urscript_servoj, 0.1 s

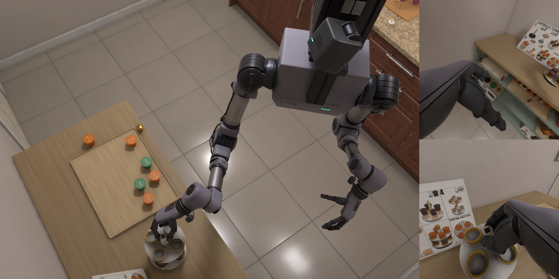R joints 13 11 94 -27 -74 101, 573 -441 207, 59 1 -80, 4 -100 1, 18, tips 15 29 124, 22 62 125, 5 63 125, -12 43 55, -28 40 51. L joints -17 -3 140 26 -86 37, 357 143 208, -2 -72 -69, -95 -20 23, 96, tips 15 12 123, 26 -105 124, 5 -106 125, -16 -106 122, -40 -102 103. Torso joints 713. Base. Camera 928 -229 1614, -49 -8 -87, -19 98 2
servoj([0.2352, 0.1918, 1.6350, -0.4781, -1.2838, 1.7562]) # right
rq_move(206) # right
set_thumb([0.015, 0.029, 0.124]) # right
set_index([0.022, 0.062, 0.125]) # right
set_middle([0.005, 0.063, 0.125]) # right
set_ring([-0.012, 0.043, 0.055]) # right
set_little([-0.028, 0.040, 0.051]) # right
servoj([-0.2974, -0.0514, 2.4509, 0.4460, -1.5060, 0.6485]) # left
rq_move(0) # left
set_thumb([0.015, 0.012, 0.123]) # left
set_index([0.026, -0.105, 0.124]) # left
set_middle([0.005, -0.106, 0.125]) # left
set_ring([-0.016, -0.106, 0.122]) # left
set_little([-0.040, -0.102, 0.103]) # left
set_torso([0.713])
set_base([0.000, 0.000, 0.0000])

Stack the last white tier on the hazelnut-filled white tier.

servoj([0.2264, 0.1883, 1.6151, -0.4867, -1.2588, 1.7714]) # right
rq_move(246) # right
set_thumb([0.018, 0.055, 0.114]) # right
set_index([0.021, 0.049, 0.121]) # right
set_middle([0.005, 0.052, 0.120]) # right
set_ring([-0.012, 0.042, 0.056]) # right
servoj([-0.2986, -0.0504, 2.4513, 0.4469, -1.5043, 0.6487]) # left
set_base([0.000, 0.000, -0.0001])
